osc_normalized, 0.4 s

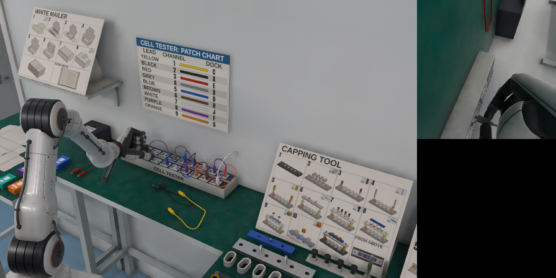R 772 -19 68, 60 -69 -40, 76 65 0, 0, tips 24 52 154, 26 80 157, 9 64 89, -14 61 79, -31 59 72. Base. Camera -620 -691 983, 83 26 -49, 29 -96 -1

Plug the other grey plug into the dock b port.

[-0.020, 0.006, -0.028, 0.022, -0.021, -0.021, 0.99, 0.000, 0.000, 0.000, 0.000, -0.008, -0.007, 0.000, 0.000, 0.000, 0.000, 0.000, 0.000, 0.000, 0.000, 0.000, 0.000, 0.000, 0.000]
